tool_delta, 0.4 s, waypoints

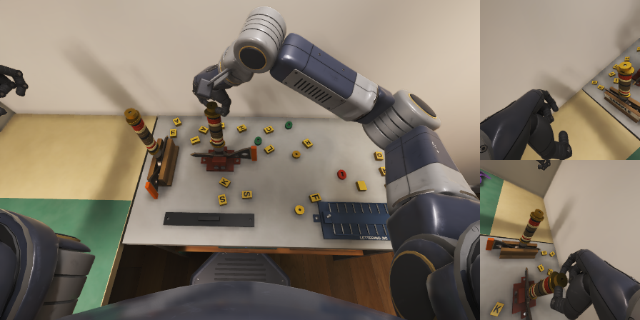R -67 388 370, 0 100 0, -78 0 63, 10, tips 17 29 106, 18 63 108, 7 45 63, -10 43 56, -22 42 51. L -491 331 327, 9 100 -2, -19 0 -98, 26, tips 16 -19 107, 16 -75 108, 6 -44 74, -10 -40 66, -21 -39 59. Base. Head 1 60. Camera 1409, 0 87 50, 100 0 0

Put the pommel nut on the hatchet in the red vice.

R500499501500500552490t500504498i502491496m500499501r500500500l501499501 L500500500500500500499t500500501i500500500m500500500r500500500l500500500 B500500500
